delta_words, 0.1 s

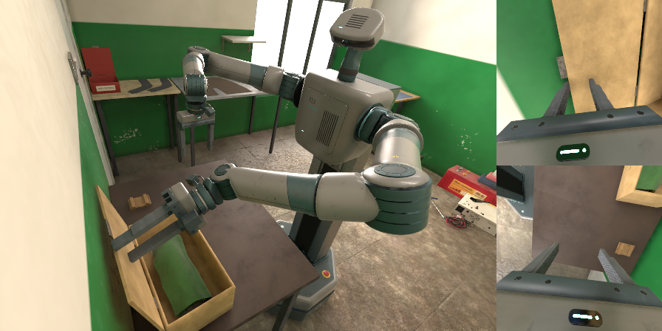R -150 527 815, 0 100 0, -82 0 -57, 100. L -207 460 309, -77 35 -54, 29 94 20, 49. Base. Camera 739, 6 58 81, 99 -10 0

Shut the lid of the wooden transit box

R right 0 L right 3 down 3 away 1 tipaway 1 close 1
